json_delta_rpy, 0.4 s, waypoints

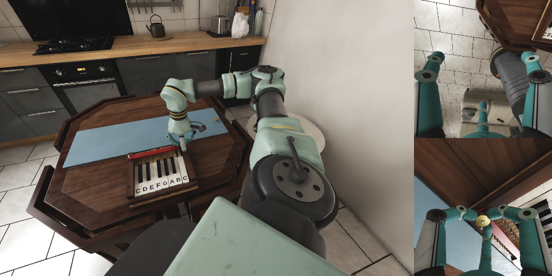R 420 -409 807, 0 0 -100, 25 97 0, 21, tips 0 -20 132, 17 6 131, -9 15 131. L 523 136 1081, 0 0 -100, 0 -100 0, 142, tips 0 82 147, 71 -41 147, -71 -41 147. Base. Head -56 43. Camera 71 -70 1294, 41 -61 -68, -83 -56 0

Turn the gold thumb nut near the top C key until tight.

{"right": {"position": {"x": 0.2, "y": 0.0, "z": 1.1}, "rotation": {"roll": 0.1, "pitch": 0.1, "yaw": 2.8}, "grip": 0.22, "thumb": {"thumb_x": 0.0, "thumb_y": -3.5, "thumb_z": 0.0}, "index": {"index_x": 3.9, "index_y": 5.5, "index_z": 0.2}, "middle": {"middle_x": -9.3, "middle_y": -0.7, "middle_z": 1.0}}, "left": {"position": {"x": 0.1, "y": 0.1, "z": -0.1}}, "base": {"forward": 0.0, "left": -0.1, "turn_left": 0.0}}
